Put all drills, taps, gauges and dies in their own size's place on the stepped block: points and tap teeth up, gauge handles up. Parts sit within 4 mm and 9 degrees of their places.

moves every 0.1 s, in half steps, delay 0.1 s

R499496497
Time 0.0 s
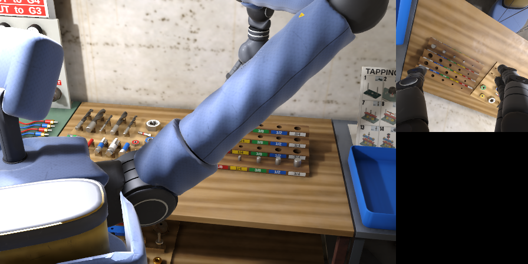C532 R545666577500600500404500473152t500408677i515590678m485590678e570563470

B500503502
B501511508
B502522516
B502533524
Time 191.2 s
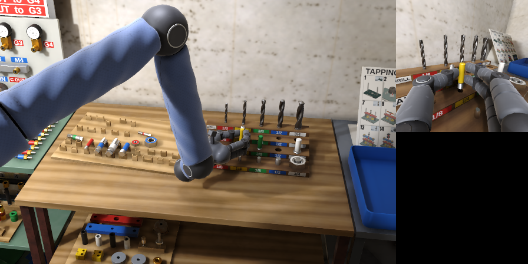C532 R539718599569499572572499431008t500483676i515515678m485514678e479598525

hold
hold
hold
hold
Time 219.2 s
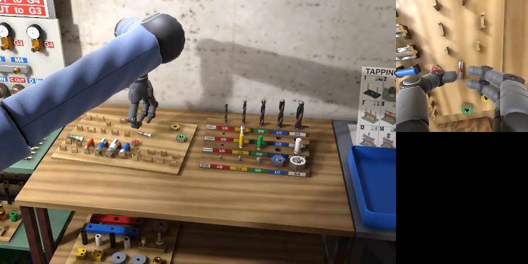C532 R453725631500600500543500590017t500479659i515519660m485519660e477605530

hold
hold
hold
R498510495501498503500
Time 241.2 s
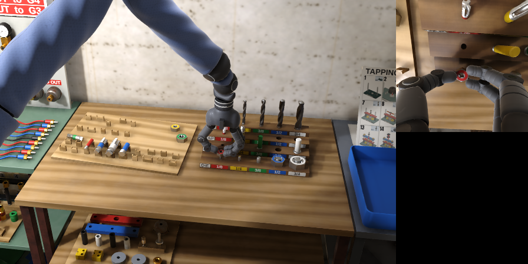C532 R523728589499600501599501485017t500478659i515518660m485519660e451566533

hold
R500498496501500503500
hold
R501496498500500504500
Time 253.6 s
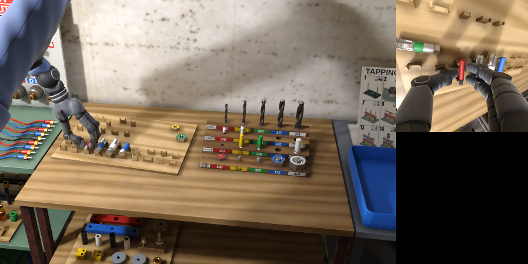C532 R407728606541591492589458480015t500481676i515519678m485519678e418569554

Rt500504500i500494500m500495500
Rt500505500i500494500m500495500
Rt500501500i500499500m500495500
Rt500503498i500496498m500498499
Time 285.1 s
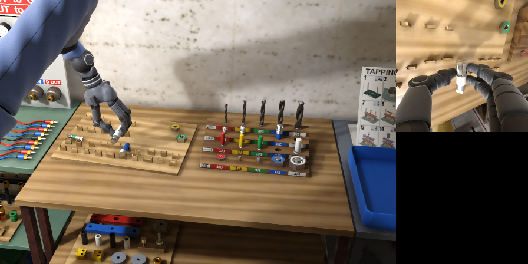C532 R437715604537592493589462476019t500477676i515520678m485518677e440562538

R564476488531500503500e516444436
R567476487533498504500e533458431
R570476486535498503500
R572474487535496503500
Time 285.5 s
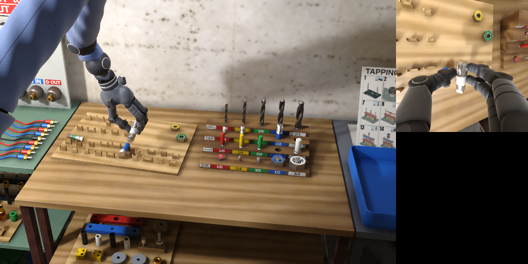C532 R451710602535593515590471468019t500477676i515520678m485518677e444549523

R574476486535496503500
R576476486538496502500
R578476487540494502500
R578476487538494502500
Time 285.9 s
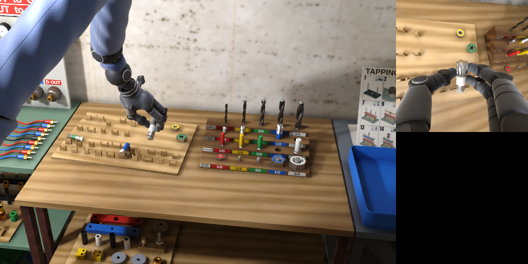C532 R468706601532586540592482465019t500477676i515520678m485518677e458545503

R582476487539494500500
R586476488539494498500
R597478488539492498500
R602480490537492497500
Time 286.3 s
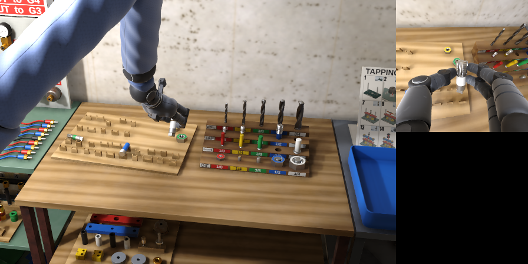C532 R486702599530571564593492465019t500477676i515520678m485519677e472547484

R609480490536492495500
R609482490534494494500e557558458
R608484492532494495500e545556483
R607486494530496494500e544560491
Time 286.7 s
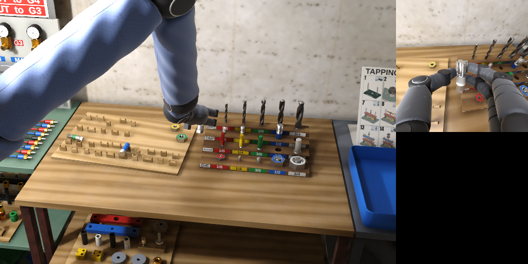C532 R509698597528551581595498469019t500477676i515520678m485519677e484556469

R607488494528496494500
R609490495524498494500
R611492496522498493500
R608492497520500493500
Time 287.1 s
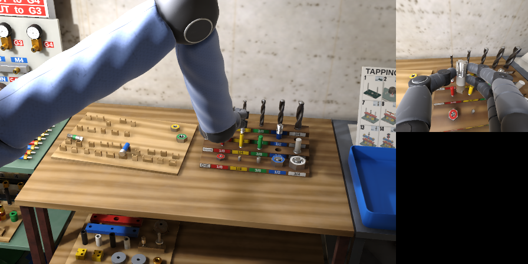C532 R534696596527535590596500471019t500477676i515520678m485519677e493567466

R607494496517502494500e539576500
R607494496517502496500e537578499
R607496496515502495500e534578507
R606498498513504494500e530578512
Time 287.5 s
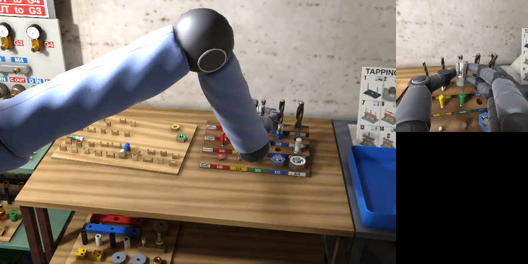C532 R557696595528522593596500471019t500477676i515520678m485519677e500580464

R605498500513504494500e529582513
R600504502512504496500e528588517
R586514510510504497500e526592523
R567528520508504497500e521596523
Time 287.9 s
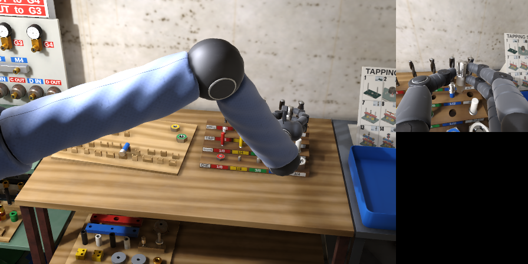C532 R580697595530513595595500470019t500477676i515520678m485519677e506595465

R542536525e519592518
R518540526e514580520
R506536524
R501530520500502500500
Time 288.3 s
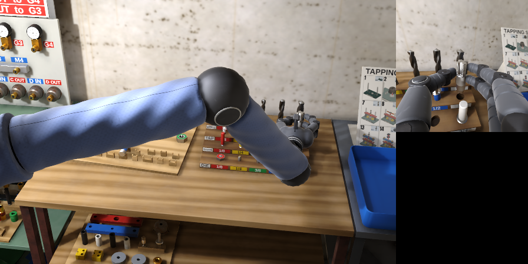C532 R589705600530510595595499470019t500477676i515520678m485519677e509611468

R498516512
R496504505
hold
hold
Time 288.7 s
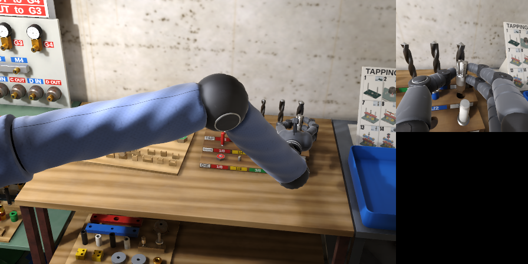C532 R589709603531510595595499469019t500477676i515520678m485519677e510616470

hold
hold
R495496502
hold
R496496500
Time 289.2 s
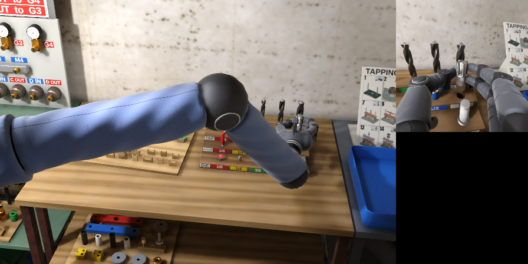C532 R589709603531510595595499469019t500477676i515520678m485519677e510616471

hold
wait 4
R499500497
R500504496500502500500
R500506496
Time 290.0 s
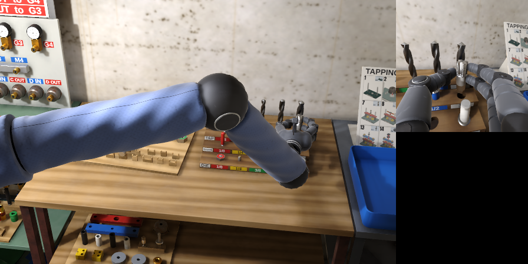C532 R589709603531510595595499469019t500477676i515520678m485519677e510616471

R499506497
R496506499
R496508499
R496508499
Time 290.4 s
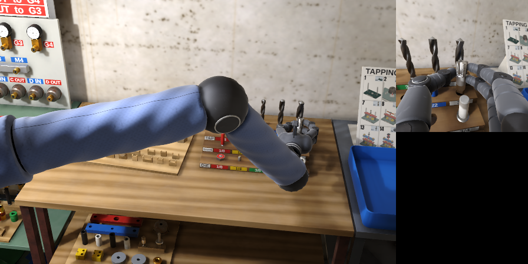C532 R589712602532510594595499468019t500477676i515520678m485519677e510618471

R497506501
hold
hold
R496496499
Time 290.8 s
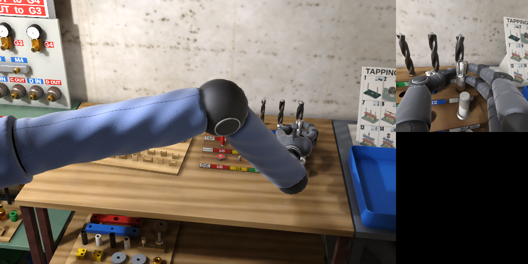C532 R590714602532510594595499468019t500477676i515520678m485519677e510620472

hold
R496498499
R496506499
R496516500
R496518500
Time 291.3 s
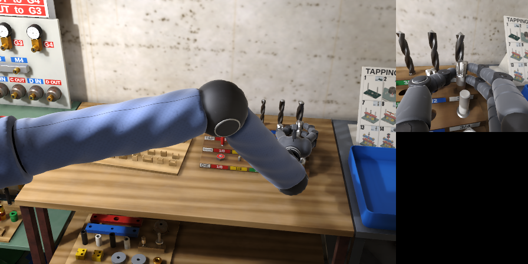C532 R590715602532510594595499468019t500477676i515520678m485519677e510620472

R498514499
hold
R496498499
R496494499
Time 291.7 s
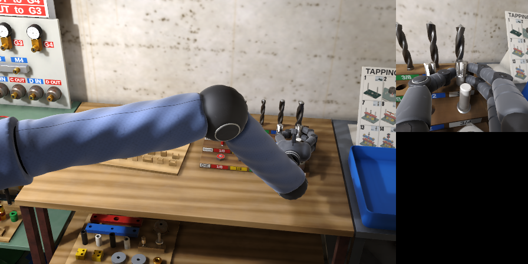C532 R590719602532510594595499468019t500477676i515520678m485519677e510624473

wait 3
Rt500510496i500491497m500493498
Rt500501500i500499500m500499500
Rt500499500i500501500m500501500
Rt500498500i500503500m500503500
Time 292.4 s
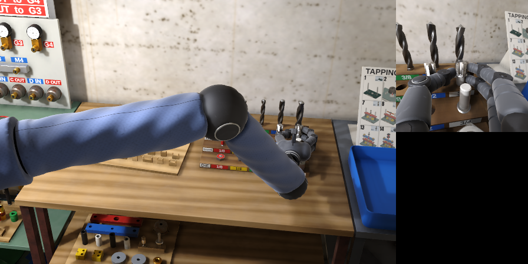C532 R590719602532510594595499468022t500476676i515521678m485519678e510624473

Rt500497500i500504500m500504500
Rt500496500i500504500m500504500
Rt500497500i500504500m500504500
Rt500499500m500504500
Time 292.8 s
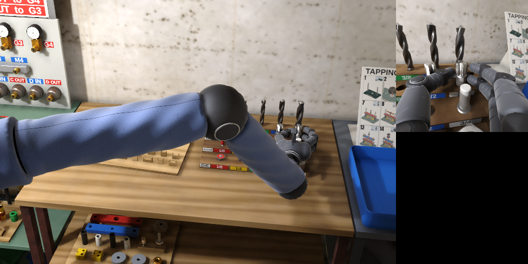C532 R590718602532510594595499468030t500472676i515525678m485524678e510624473

hold
Ri500501500m500502500
R493492491
R490486477
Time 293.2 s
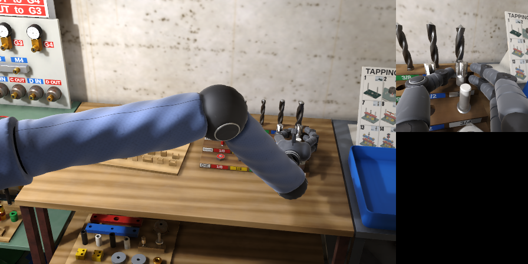C532 R589718602532510594595499468033t500471676i515527678m485527678e510624473

R487480467
R485480466
R488486476
hold
